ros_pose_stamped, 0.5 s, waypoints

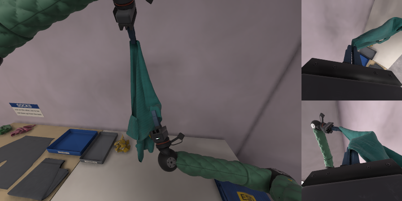R 558 35 665, 58 34 74, 82 -25 -52, 3. L 668 141 973, 64 -1 -77, -77 1 -64, 4. Base. Head 6 26. Camera 156 11 929, 89 9 -44, 10 -99 0
right_pose: {position: {x: 0.5582, y: 0.0348, z: 0.6645}, orientation: {x: -0.353, y: 0.065, z: -0.707, w: 0.609}}
right_gripper: {position: 0.0026}
left_pose: {position: {x: 0.6681, y: 0.1411, z: 0.9734}, orientation: {x: -0.661, y: 0.670, z: -0.240, w: 0.238}}
left_gripper: {position: 0.0041}
base: {forward: 0.0000, left: 0.0000, turn_left: 0.000}
head: {pan: 0.101, tilt: 0.450}

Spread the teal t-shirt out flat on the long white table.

right_pose: {position: {x: 0.5604, y: -0.0328, z: 0.6880}, orientation: {x: -0.352, y: 0.065, z: -0.708, w: 0.609}}
right_gripper: {position: 0.0002}
left_pose: {position: {x: 0.6731, y: 0.1600, z: 0.9354}, orientation: {x: -0.678, y: 0.688, z: -0.183, w: 0.182}}
left_gripper: {position: 0.0000}
